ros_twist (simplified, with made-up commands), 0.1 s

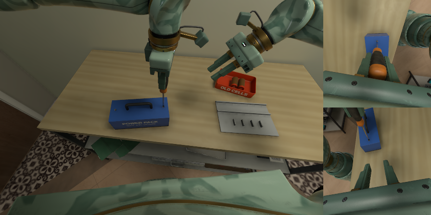R 454 -211 228, 0 66 -76, 100 0 0, 30. L 421 -36 236, 0 1 -100, -96 28 0, 29. Base. Camera 142 -6 522, 54 -5 -84, -9 -100 0

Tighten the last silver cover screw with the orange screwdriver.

right_twist: {linear: {x: 0.000, y: 0.000, z: 0.000}, angular: {x: 0.00, y: 0.00, z: 0.00}}
right_gripper: {position: 0.030}
left_twist: {linear: {x: 0.004, y: -0.001, z: 0.000}, angular: {x: 0.01, y: 0.01, z: -2.12}}
left_gripper: {position: 0.000}
cmd_vel: {linear: {x: 0.000, y: 0.000}, angular: {z: 0.00}}
